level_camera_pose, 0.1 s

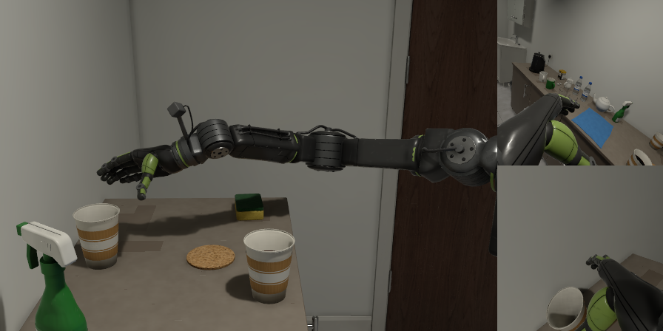R -269 406 1050, -64 55 -54, -65 -2 76, 96, tips 15 -34 109, 21 126 111, 4 127 111, -13 128 107, -30 123 87. L 423 178 640, -76 52 39, 51 10 85, 96, tips 15 12 123, 21 -106 124, 4 -106 125, -13 -107 122, -28 -104 102. Camera 556, 0 32 95, 100 1 0
R433602513436555446435498576096t500500500i500500500m500500500r500500500l500500500 L606545410424552539551510585096t500500500i500500500m500500500r500500500l500500500

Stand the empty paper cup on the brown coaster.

R429606509t500510508i500487509m500488509r500488509l502489510
